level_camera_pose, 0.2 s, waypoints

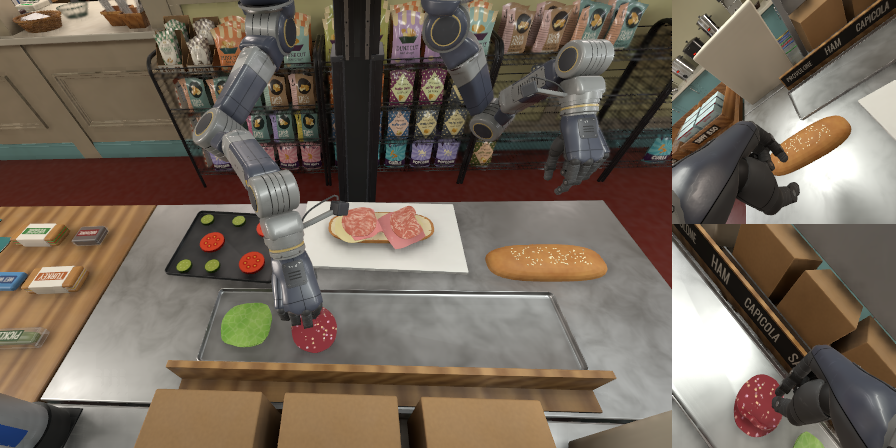R -74 540 270, -1 100 3, 27 3 -96, 0, tips 15 37 125, 17 52 126, 6 44 74, -9 40 66, -21 39 59. L 446 461 517, -1 100 0, -4 0 100, 18, tips 15 -24 124, 15 -69 125, 6 -43 74, -10 -40 66, -21 -39 60. Base. Camera 617, -4 74 67, 100 5 0
R481635317499600503527503404000t500500500i500500500m500500500r500500500l500500500 L611615379499600500496500600018t500500500i500500500m500500500r500500500l500500500 B500500500

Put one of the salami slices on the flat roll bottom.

R481639316500600501521501402000i499505500 L612615379500600500498500600017
